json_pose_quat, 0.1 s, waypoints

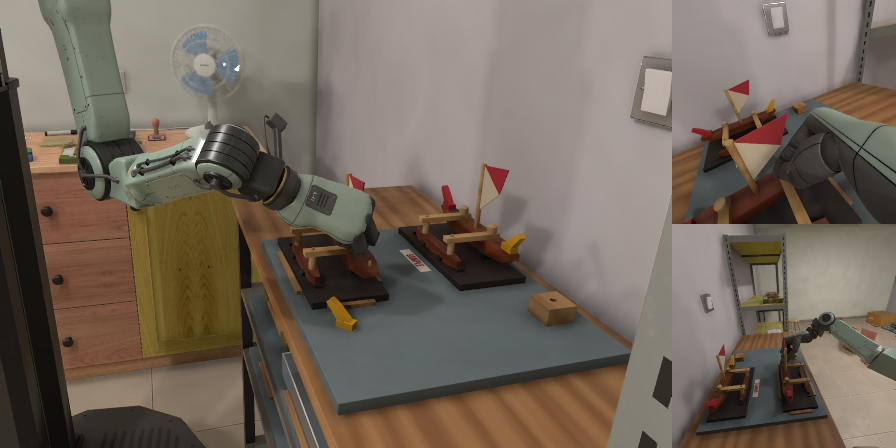R 532 -260 946, 40 59 -70, 82 -57 -2, 0, tips 21 47 149, 23 61 150, 8 52 86, -14 48 76. Camera 337 -1093 1293, 17 92 -36, 98 -17 3
{"arm": {"position": [0.532, -0.260, 0.946], "rotation": [0.186, -0.818, -0.424, -0.341], "gripper": 0.000, "thumb": [0.021, 0.047, 0.149], "index": [0.023, 0.061, 0.150], "middle": [0.008, 0.052, 0.086], "ring": [-0.014, 0.048, 0.076]}}

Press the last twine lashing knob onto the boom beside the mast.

{"arm": {"position": [0.532, -0.259, 0.932], "rotation": [0.189, -0.820, -0.418, -0.342], "thumb": [0.021, 0.062, 0.145], "index": [0.025, 0.050, 0.146], "middle": [0.008, 0.053, 0.085], "ring": [-0.014, 0.049, 0.075]}}
